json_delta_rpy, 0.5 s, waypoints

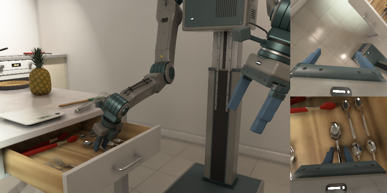R 580 -269 656, -6 -49 -87, -99 11 0, 30. L 709 282 901, 13 -35 -93, -80 -59 11, 110. Camera 1243 394 1047, -81 -55 -21, -56 83 -1

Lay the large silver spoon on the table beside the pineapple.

{"right": {"position": {"x": 0.3, "y": 0.7, "z": 0.9}, "grip": 0.00}, "left": {"position": {"x": 0.1, "y": 0.2, "z": 0.0}, "rotation": {"roll": 0.0, "pitch": -0.1, "yaw": 0.0}}}
